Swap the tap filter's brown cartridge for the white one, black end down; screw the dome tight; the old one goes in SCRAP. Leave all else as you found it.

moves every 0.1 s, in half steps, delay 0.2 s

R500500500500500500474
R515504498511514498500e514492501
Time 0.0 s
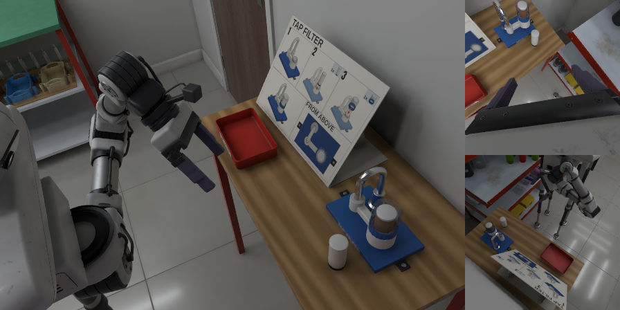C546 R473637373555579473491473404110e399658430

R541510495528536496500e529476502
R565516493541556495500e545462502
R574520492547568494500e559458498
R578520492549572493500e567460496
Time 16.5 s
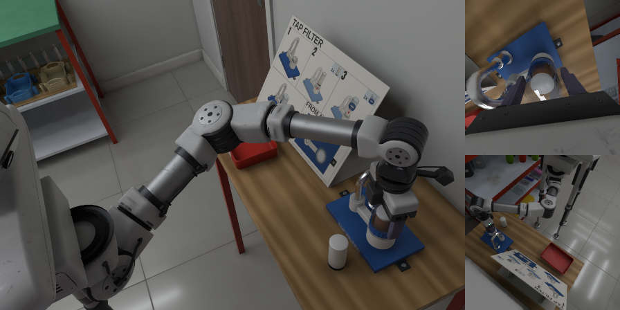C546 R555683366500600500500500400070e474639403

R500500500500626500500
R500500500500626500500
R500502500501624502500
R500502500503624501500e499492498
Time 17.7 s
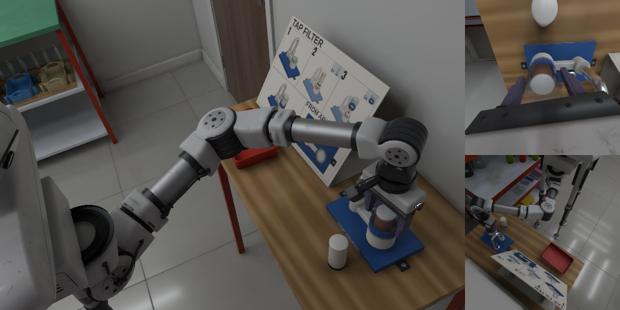C546 R555683366500600500456500590070e475644403

hold
R500500500500500500460
R500500500500500500460
R500500500500500500460
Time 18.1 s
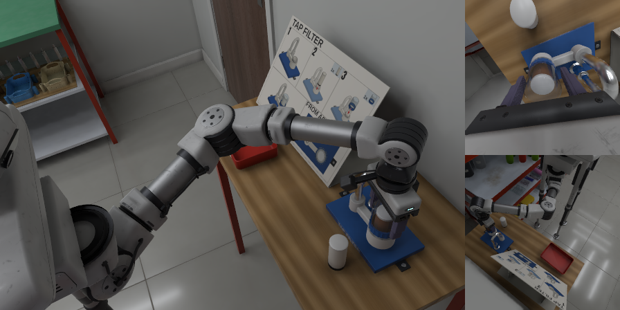C546 R555683366500600500476500597070e474642403

hold
hold
R500500500500500500460
R500500500500498500490
R500500500500468500490
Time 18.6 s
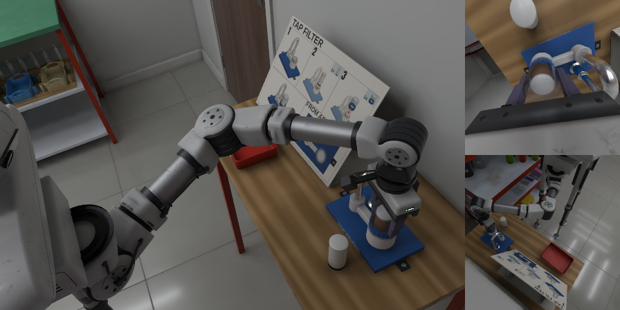C546 R555683366500600500476500597057e474642403

R500500500500420500490
R500498500500388500500
R500500500500376500500
R500500500499374498500
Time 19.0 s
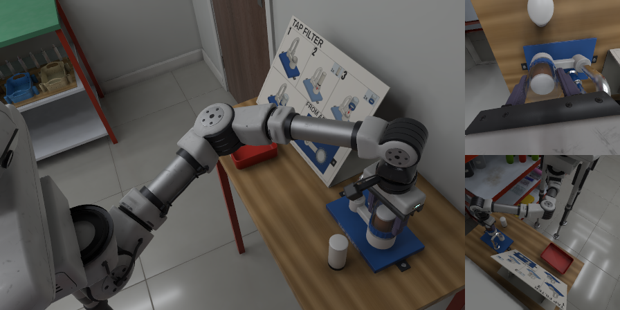C546 R555683366500600500443500582057e474641403

R500500500499374498500
R500500500499374498500
R500500500499374498500
R500500500499374498500e491474496
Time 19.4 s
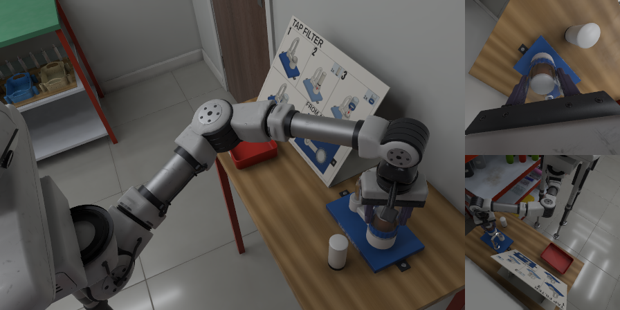C546 R555683366499600501400499507057e474638402

R500500500499376498500
R500500500499376498500
R500500500501374497500
R500500500501374497500e495498503
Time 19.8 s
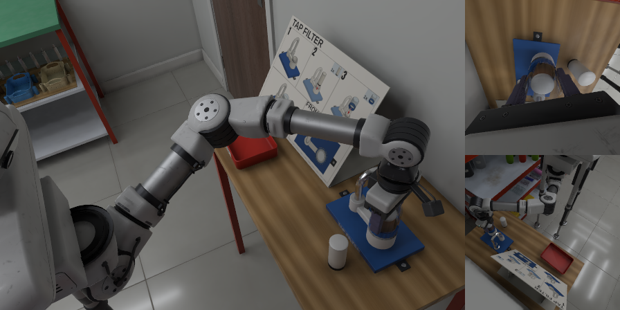C546 R555683366499600500432499426057e473633401

R500500500501374497500
R500500500501374497500e494492501
R500500500501374497500e496502505
R500500500501374497500
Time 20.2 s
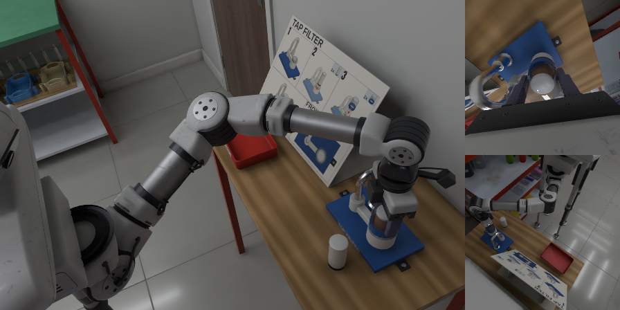C546 R555683366498600499516500401057e472631400

R500498500501376497500e495496503
R500498500501376497500e499506505
R500496500501374497500
R500496500502374499500e497494499
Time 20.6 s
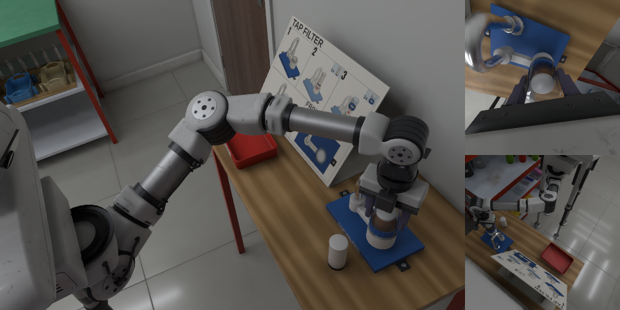C546 R555683366499600499587500451057e472630401

R500496500502374499500e498500501
R500496500502406499500
R500496500502454499500
hold
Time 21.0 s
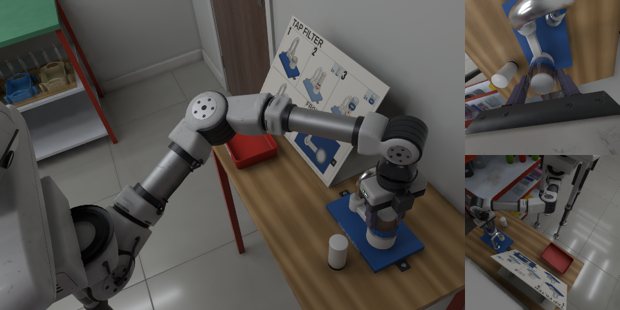C546 R555683366500600499593501536057e472631401

hold
R500500500500500500500
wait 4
R500500500500500500513
hold
hold
hold
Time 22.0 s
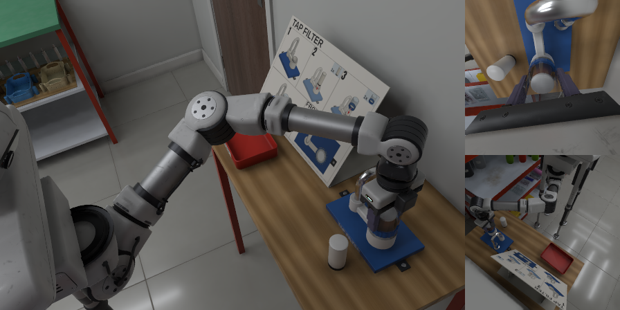C546 R555683366500600499589501546057e472631401

hold
hold
R500498500502522499500
R500498500502570499500
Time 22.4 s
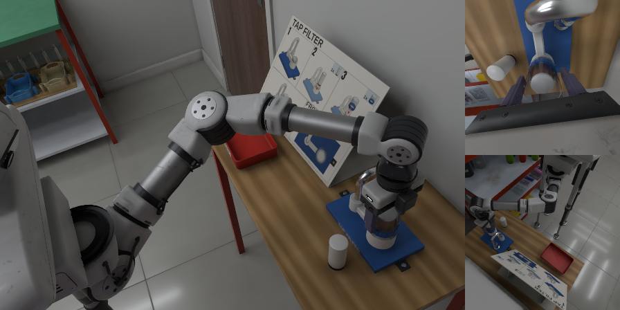C546 R555683366500600499589501546070e472631401

R500498500502608499500
R500500500503624501500
R500500500503626501500
R500500500501626502500
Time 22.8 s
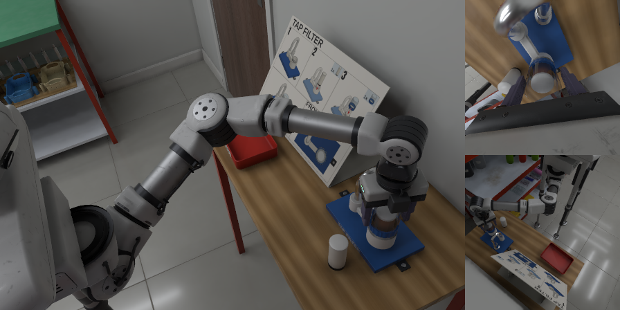C546 R555682366500600500600500494070e472632402

R500500500500624500500
R500502500500624500500
R500500500500626500500
R500500500501626502500
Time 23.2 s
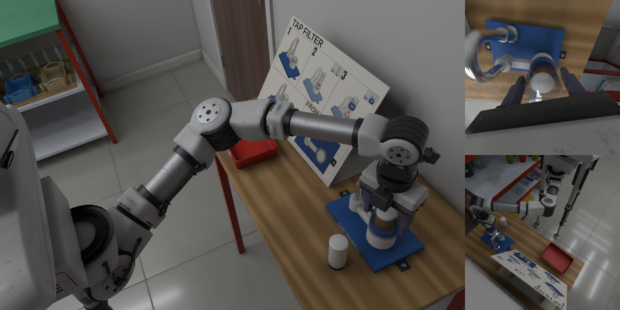C546 R555682366500600500558500418070e473636402

R500500500503626501500
R500502500502626499500
R500502500500626500500
R500500500501626502500
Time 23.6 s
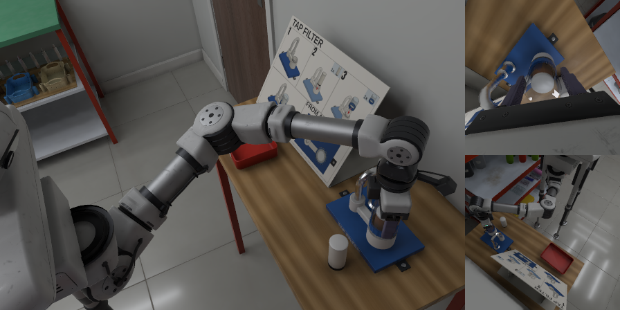C546 R555682366500600500472500404070e474639403

R500500500501626502500
R500500500501624502500e500502500
R500502500500624500500e498494501
R500500500500626500500
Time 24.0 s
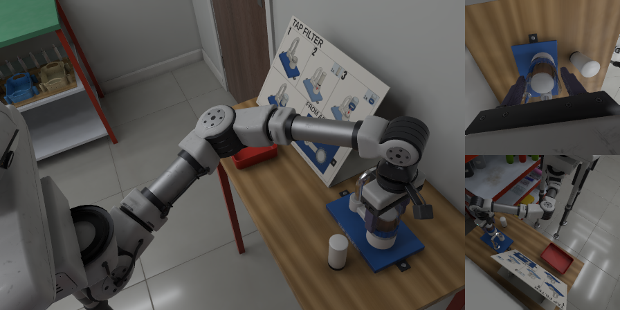C546 R555683366500600500407500463070e475642403

R500500500502604499500
R500500500502556499500
hold
R500500500
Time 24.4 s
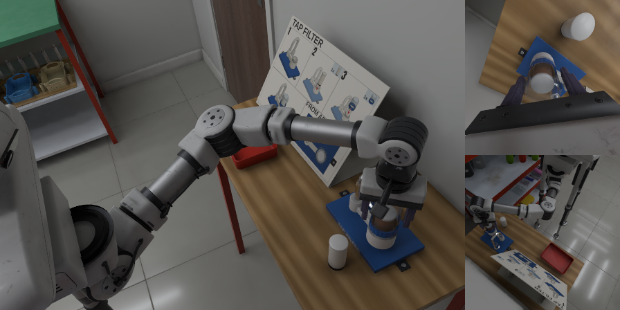C546 R555683366501600500408500539070e475642403

hold
R500500500501500502460
R500500500500500500460
R500500500500500500460
R500500500500500500460
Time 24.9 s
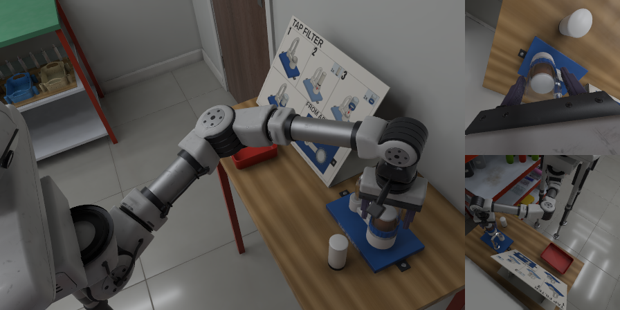C546 R555683366500600501409500541070e475642403

R500500500500500500490
R500500500498500501490
R500500500498478501490
R500500500500430500500
R500500500498392501500
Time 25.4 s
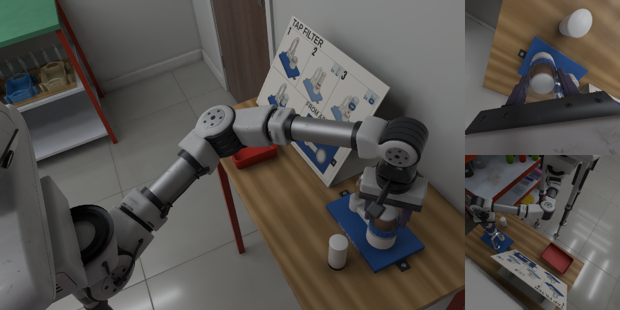C546 R555683366500600500409500541057e475642403

R500500500497376499500
R500500500497374499500
R500500500497374499500
R500500500499374498500
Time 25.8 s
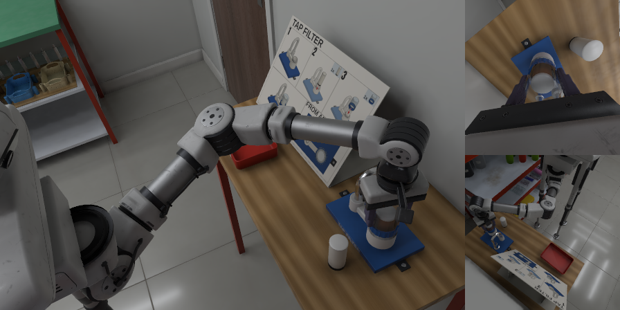C546 R555683366500600501403500478057e474640403

R500500500498374497500
R500500500498376497500
R500500500498376497500
R500500500498374497500
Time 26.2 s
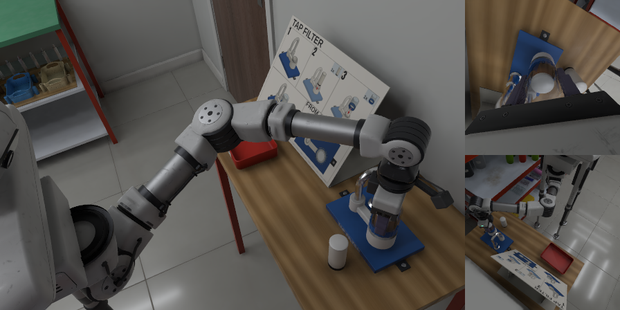C546 R555683366499600501457500410057e474637402

R500500500500374496500
R500500500501374497500
R500500500501374497500
R500500500501374497500e495498503
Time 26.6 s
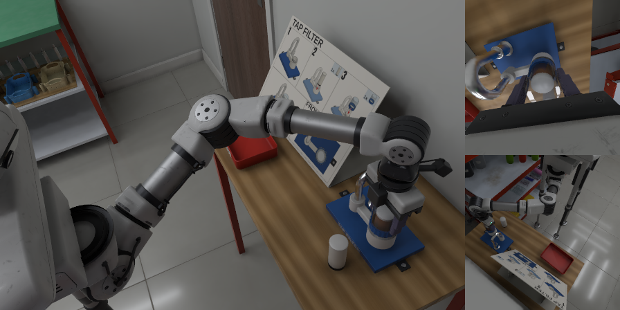C546 R555682366499600500544500410057e473632401

R500498500501374497500
R500498500501374497500e494494501
R500498500499374498500e499504503
R500498500499398498500
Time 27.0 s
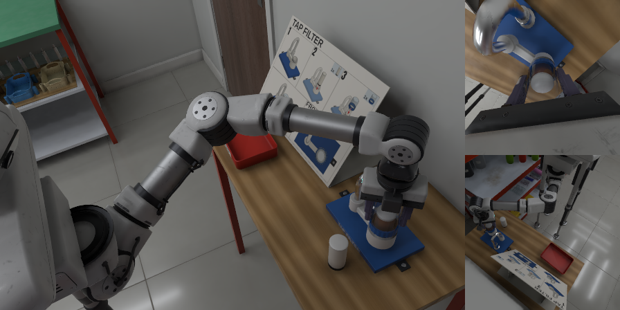C546 R555682366499600500598501478057e472630401

R500498500500444500500
R500498500
hold
hold
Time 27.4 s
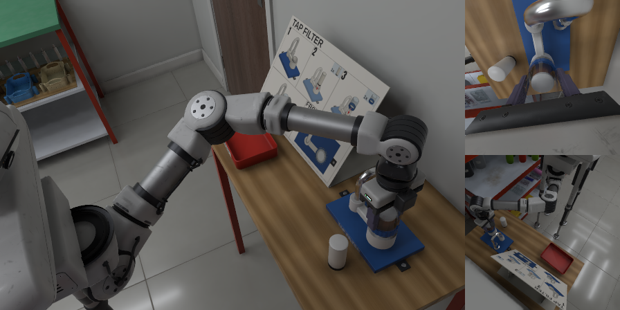C546 R555682366500600500589500545057e471630401

R500492500
R500482500
R500462500
R500444500
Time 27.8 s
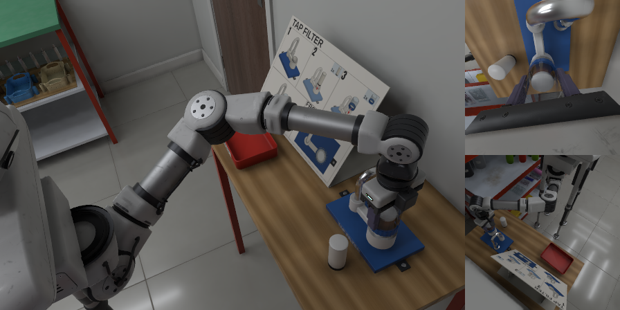C546 R555681366500600500589500546057e472630401

R500426500
R494424501500504500500e497476488
R462452518500526500500
R428494539500548500500
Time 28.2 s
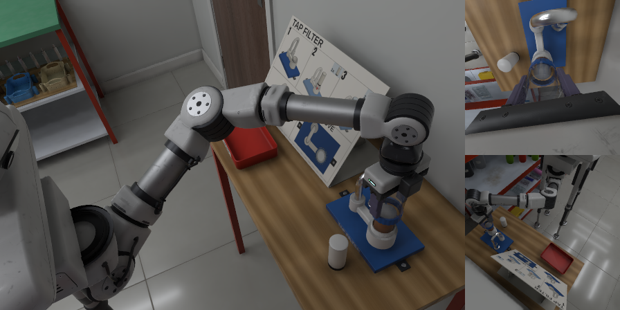C546 R555669366500600500589500546057e471625398

R410534552501560502500
R407560551501564502500
R413580546501566502500
R422590541499566503500
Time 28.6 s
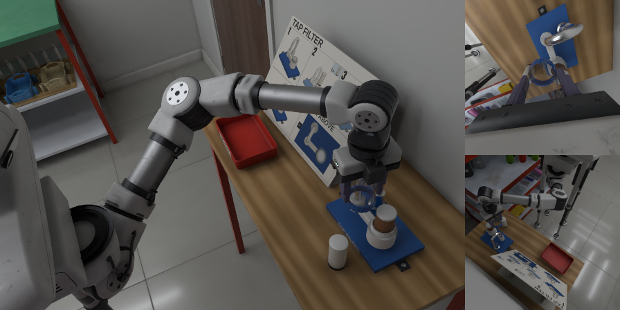C546 R540669374501600500599499514057e461625407

R434600534499566503500
R447606528501564502500
R464600518500558500500
R481586511500548500500e484558521
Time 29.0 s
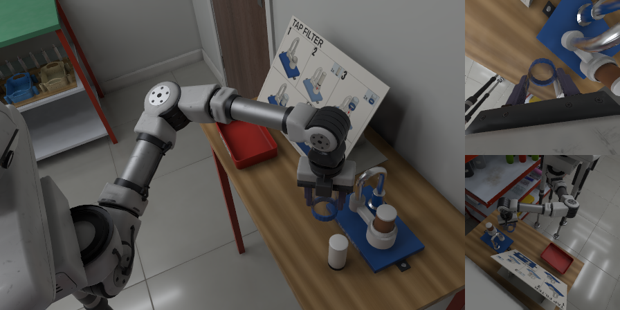C546 R525688381500600500594500467057e446635420

R493562504500528500500e499544510
R498540501
R500522500
R500512500
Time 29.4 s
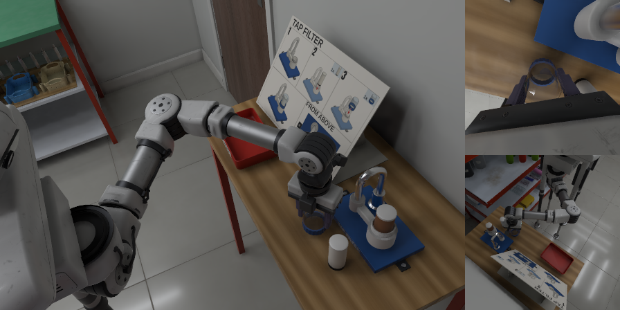C546 R521704383500600500581500442057e442647425

hold
hold
R500502500500500500500
hold
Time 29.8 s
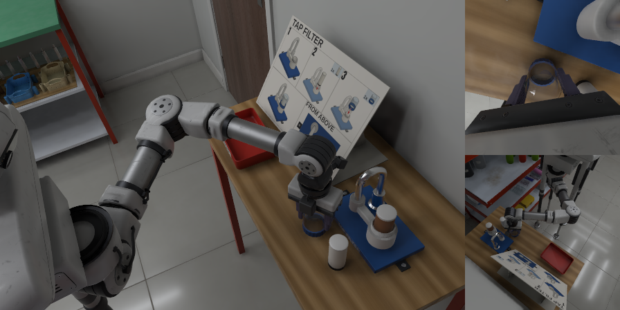C546 R521705383500600500581500442057e442648425

hold
hold
R500500500
hold
hold
hold
R500500500500500500519
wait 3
R500496500
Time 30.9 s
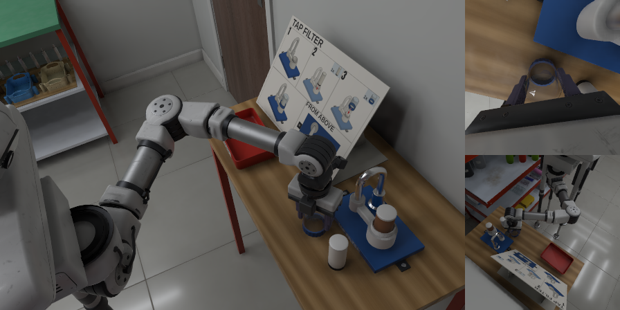C546 R521705383500600500581500442066e442648425

R500482500
R500462500
R500440500
R503428498502504496500
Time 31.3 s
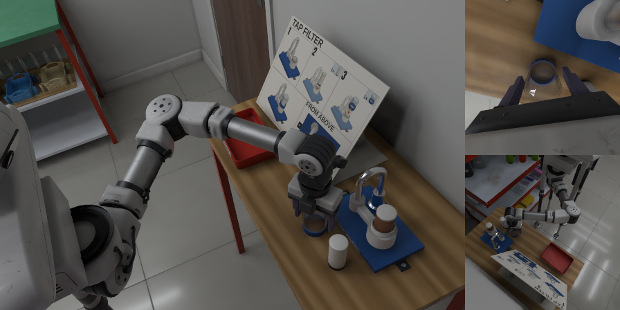C546 R521703383500600500581500442076e442647425

R521426488505518481500
R540432477509534463500
R553438467513544455500
R561442462519546452500
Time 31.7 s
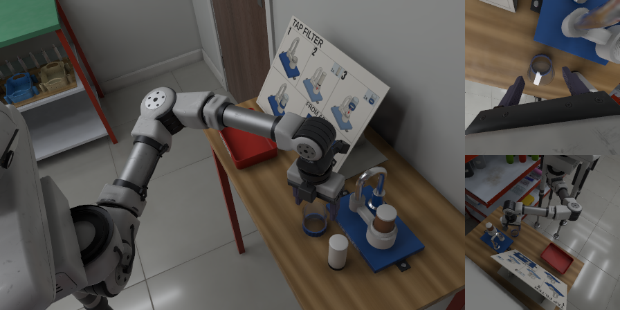C546 R523690382506600501578496438076e441641424

R566444458523546452500
R567448457526544453500
R568450458530540455500
R569456460532538456500
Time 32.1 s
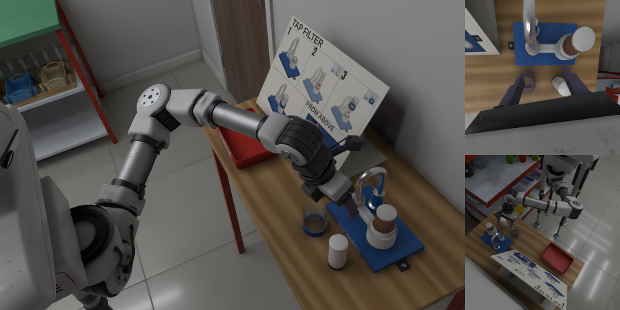C546 R535677375539592507551485415076e441638423

R562472464531532461500
R549488474526524469500
R529498486514514480500
hold
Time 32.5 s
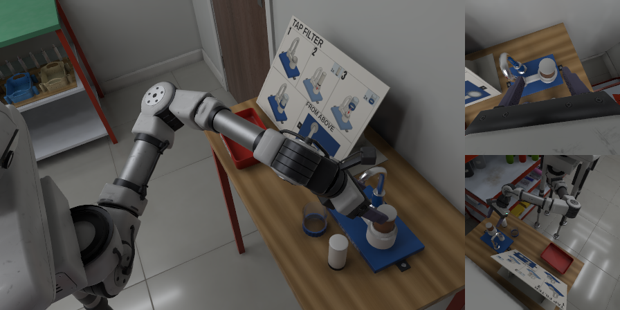C546 R549668367567574512523495403076e445636421

hold
hold
R511524503500498500484
R524548505
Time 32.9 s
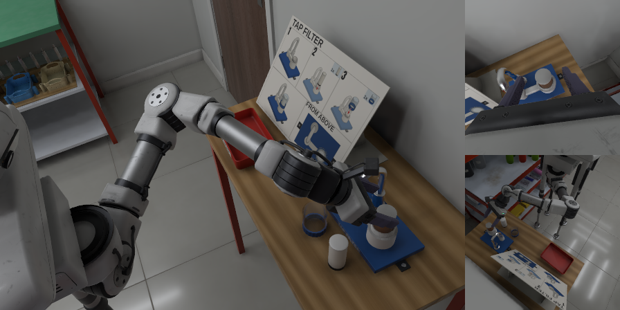C546 R553668366573567512517499401076e446637421

R532562507
R532562507
R521550504
R508534502
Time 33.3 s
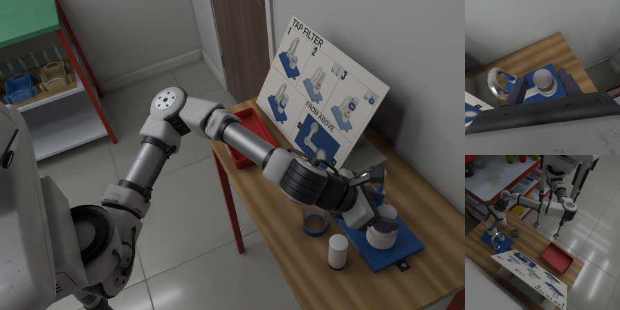C546 R557676366573567513517499402060e449641421

R500516500
hold
hold
hold
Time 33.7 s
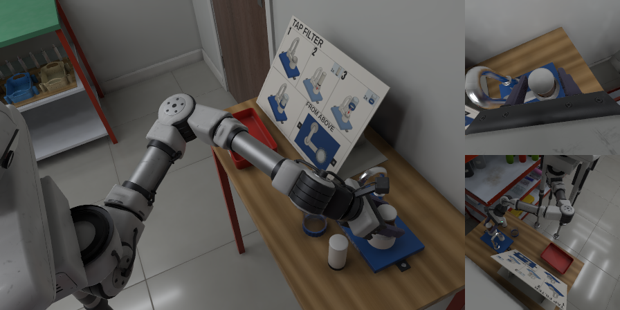C546 R560684367573567513518499402060e451645421

R500500500500500500460
R500500500500500500460
R500500500500500500460
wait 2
R500500500500500500460
R500500500500500500490
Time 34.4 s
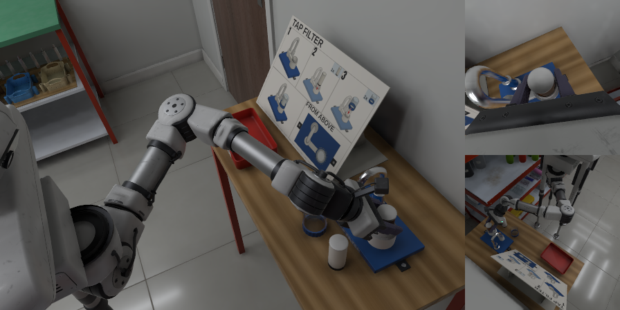C546 R560684367573567513518500402039e451645421

R500500500500500500490
R500488500500500500490
R500466500
R502438499
R502418499
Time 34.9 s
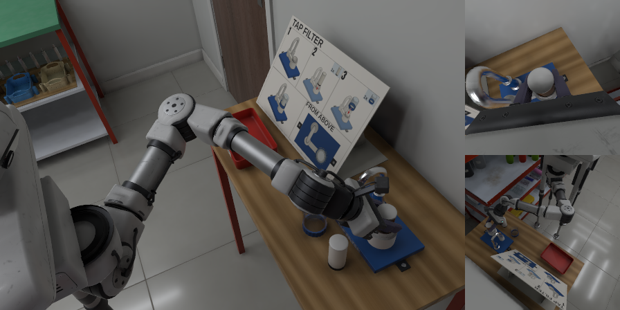C546 R560682367573567513518499402038e451645421

R493404508501496502500
R481394527499486505500
R462402554497478506500
R442426584497474506500
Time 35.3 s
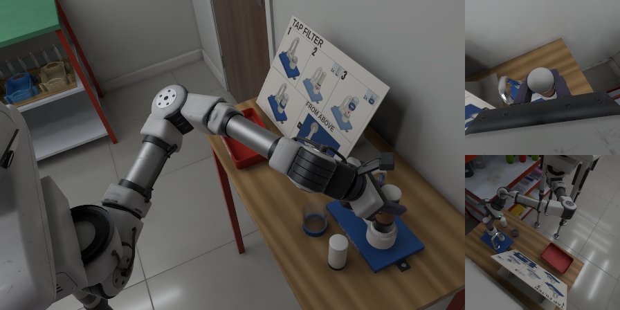C546 R559665368572568514520500402038e450637419

R427458605499474505500
R421482615500476504500
R419500616500476504500
R419512616499474505500
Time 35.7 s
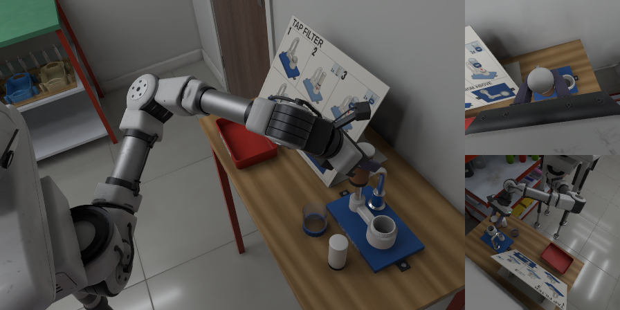C546 R546652386566571525537499407038e438629421

R419520616499472503500
R419524616501474502500
R421530615501474502500
R420534613501474502500
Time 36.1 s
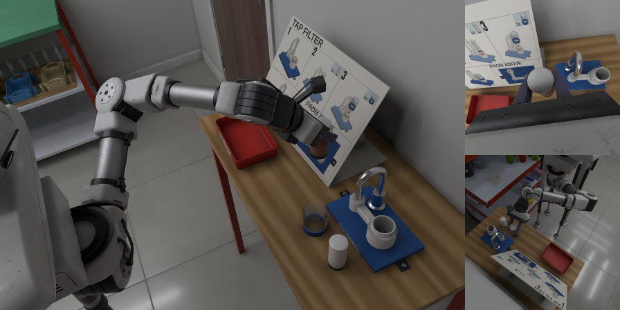C546 R528654409559572536553499415038e418632426

R422536612503474501500
R421538610502474499500
R422542609503474498500
R422546609503474498500
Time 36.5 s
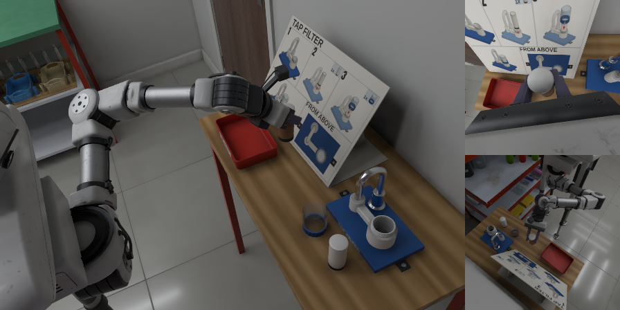C546 R511661433551572547567500426038e399638427

R424548608505474497500
R423552607504474495500
R430554596504476495500
R443554581504480495500
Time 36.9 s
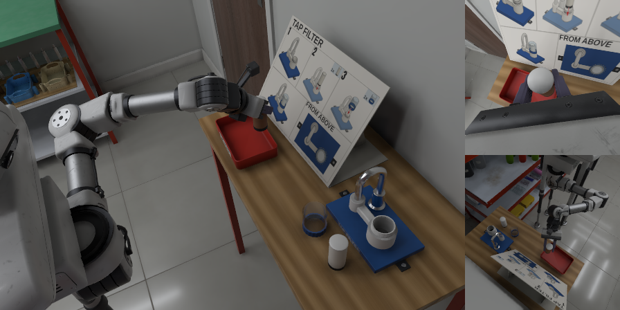C546 R495671455543570557580500440038e383646425

R462542554505486497500
R480522525
hold
hold
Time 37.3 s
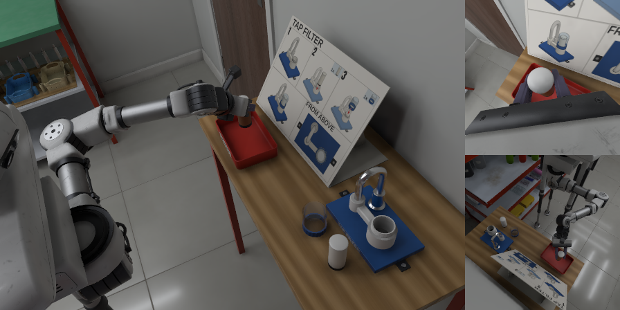C546 R484681469537567564587500450038e374655422

hold
hold
R502528499
R500554500
R500566500
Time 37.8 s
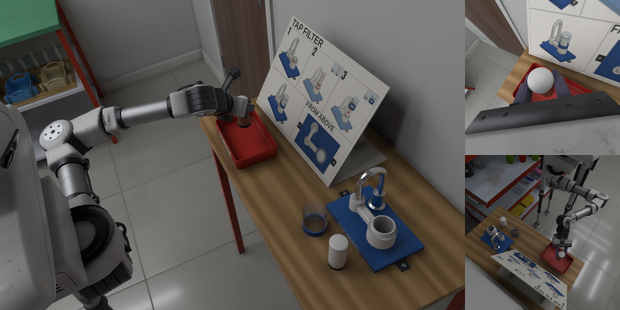C546 R484681469537567565587500451038e374655422

R500556500
R499540498
R500524500
R498510501
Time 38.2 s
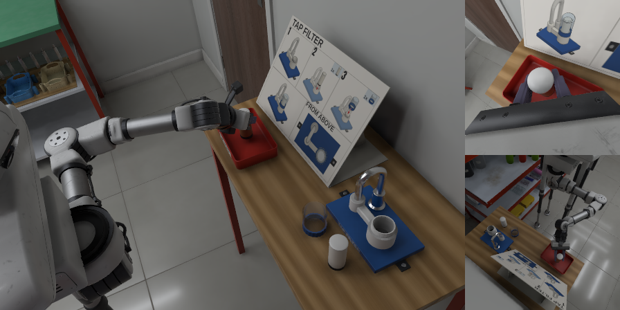C546 R484694469537567565587500450038e373662422

hold
hold
R500502500498500501500
hold
hold
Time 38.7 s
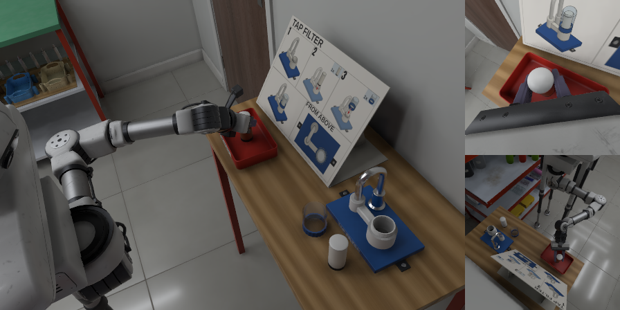C546 R484696469537567565587500450038e373664422

R500502500500500500534
hold
hold
hold
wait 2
